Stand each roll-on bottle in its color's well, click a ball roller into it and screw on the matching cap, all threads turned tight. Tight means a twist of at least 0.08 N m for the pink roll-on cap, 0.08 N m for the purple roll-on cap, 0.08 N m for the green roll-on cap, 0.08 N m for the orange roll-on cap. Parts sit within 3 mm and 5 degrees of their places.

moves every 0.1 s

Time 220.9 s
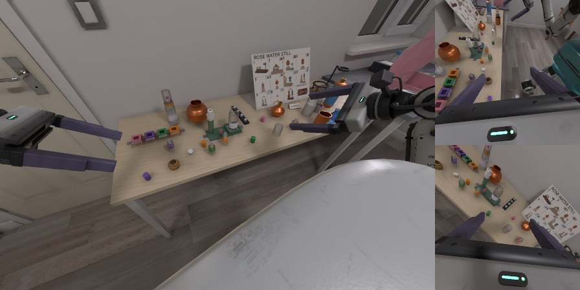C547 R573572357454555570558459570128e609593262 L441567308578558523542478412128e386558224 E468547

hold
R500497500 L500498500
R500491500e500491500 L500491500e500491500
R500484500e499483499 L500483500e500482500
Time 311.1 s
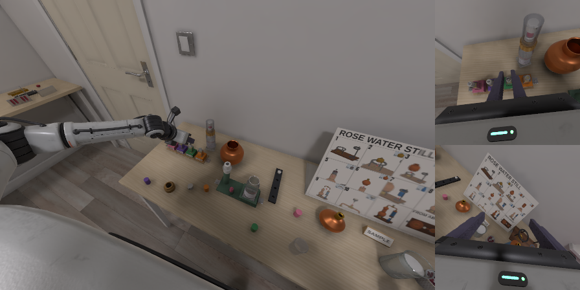C545 R646573253526555579591459498128e593593166 L467626381527578557591500458020e391553300 E520546

hold
hold
L500501500
L500504500
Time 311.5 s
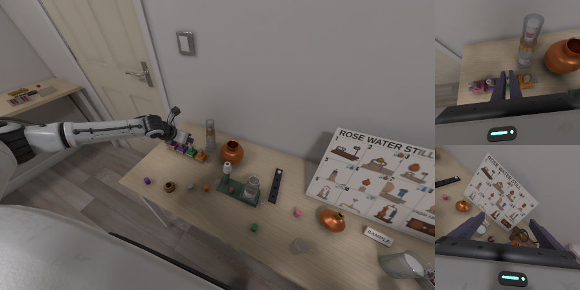C545 R646573253526555579591459498128e593593166 L467626381527578557591500458010e391553300 E520546

L500508499
L499512498
L498518496
L497522495
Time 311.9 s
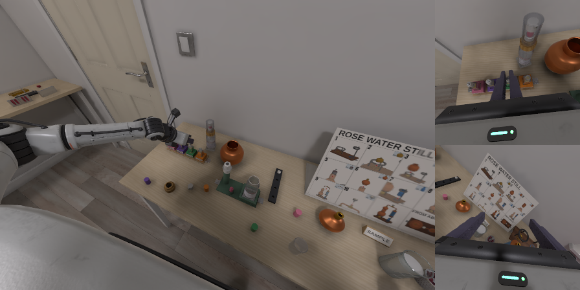C545 R646573253526555579591459498128e593593166 L467627382528576559591500458010e391554301 E520546

L497524494
L497525495
L497525495496500502500
hold
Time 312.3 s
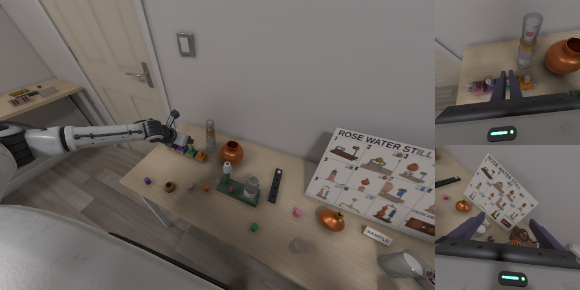C545 R646573253526555580591459498128e593593167 L467627382528575560590500457010e390554300 E520546

hold
L498517497
L499509498495500502519
L500501499
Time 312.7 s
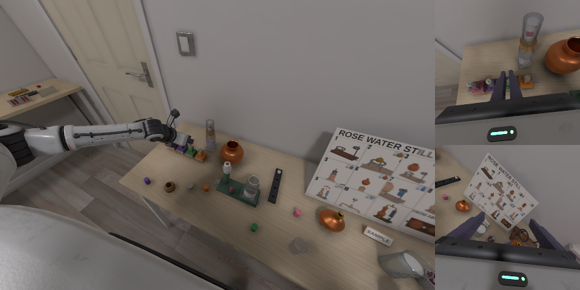C545 R646573253526555579591459498128e593593166 L467627382528576559591500458010e390554300 E520546

L501492500
L503484500
L507479499500501500500
L519482494500503500500
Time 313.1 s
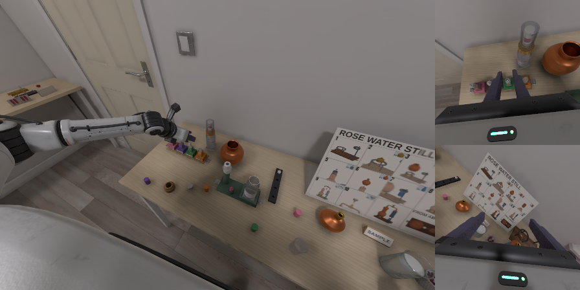C545 R646573253526555579591459498128e593593166 L469621381527577557590500457029e391551300 E520546

L532484490500505500500
L542489486501506500500
L547493485501507499500
L549496484501507499500
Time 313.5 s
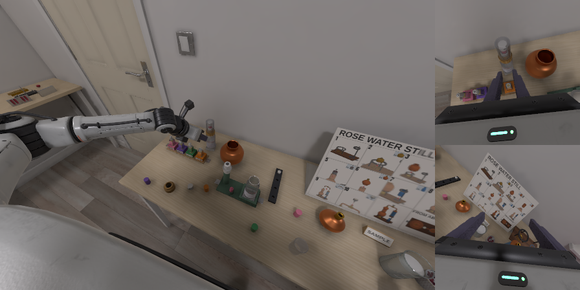C545 R646573253526555579591459498128e593593166 L483616376532577556587500450029e397553306 E520546

L550496484501507500500e527505517
L549496484501507500500e529503517
L549497484500507499500
L549498484500507499500
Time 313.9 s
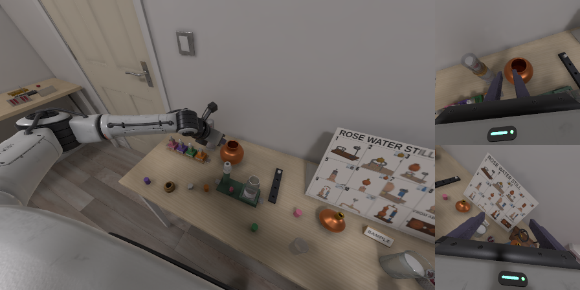C545 R646573253526555579591459498128e593593166 L505614369538576553581501441029e410555313 E520546

L549497484501507499500
L548499484501507499500
L549502484501507499500
L549506484501507499500
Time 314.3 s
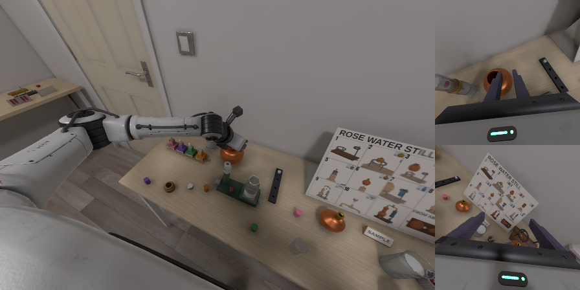C545 R646573253526555579591459498128e593593166 L530614362545575549573500432029e425558318 E520546

L547510484501507499500
L546515484501507499500
L545520485500507499500
L543523485500506499500
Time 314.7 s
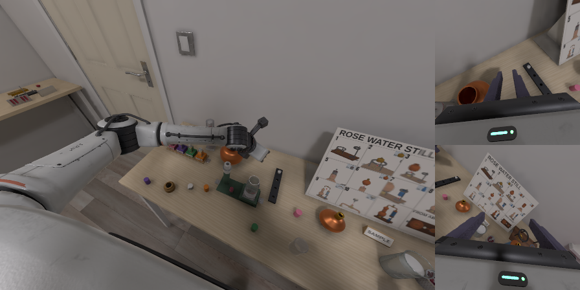C545 R646573253526555579591459498128e593593166 L548619355550574545567500426029e442562319 E520546

L542525486501506499500
L540528487501506499500
L537527488501505499500
L528523491500504499500
